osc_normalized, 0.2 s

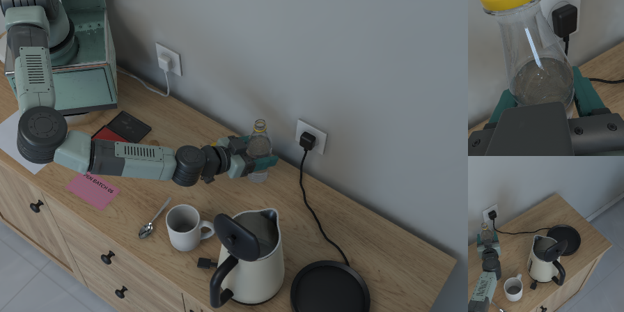R 334 487 104, -32 88 -35, 94 34 0, 64. Camera 1202 280 1309, -58 9 -81, 15 99 0

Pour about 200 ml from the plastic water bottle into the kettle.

[0.093, -0.037, 0.139, -0.015, 0.068, -0.051, -0.23]
